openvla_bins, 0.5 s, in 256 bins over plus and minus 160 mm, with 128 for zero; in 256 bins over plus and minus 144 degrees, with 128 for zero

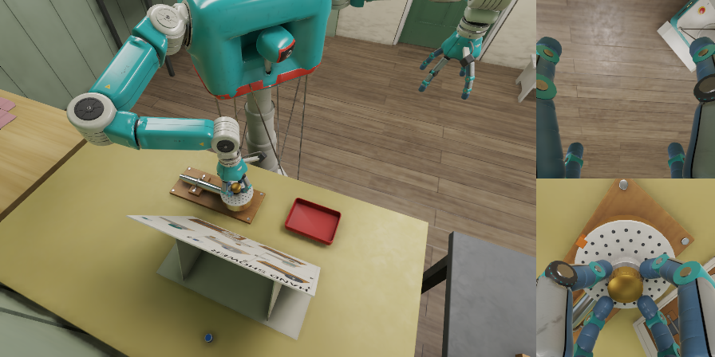R -99 24 851, 2 59 80, -49 70 -51, 36, tips 0 -25 123, 25 0 123, 0 25 123, -25 0 123. L 472 -266 760, 2 59 81, -90 37 -24, 126, tips 0 73 123, 73 0 123, 0 -73 123, -73 0 123. Base. Camera 792, -2 -59 -81

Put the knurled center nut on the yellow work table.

128 128 128 127 118 115 22 128 132 128 124 128 128 128 124 128 133 128 128 128 128 128 128 128 128 255 128 128 128 128 128 128 128 128 128 128 128 128 128 128 128
